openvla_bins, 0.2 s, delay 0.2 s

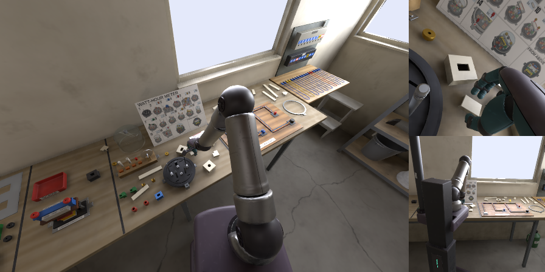R -72 100 949, 0 63 77, -53 -66 54, 34, tips 15 23 124, 23 72 125, 6 72 125, -10 40 66, -21 39 60. Base. Head -4 51. Camera 1674, 0 -63 -77

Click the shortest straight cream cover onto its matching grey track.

128 128 128 128 128 128 64 128 130 128 128 126 128 128 126 128 128 128 128 128 128 128 128 128 128 128 128
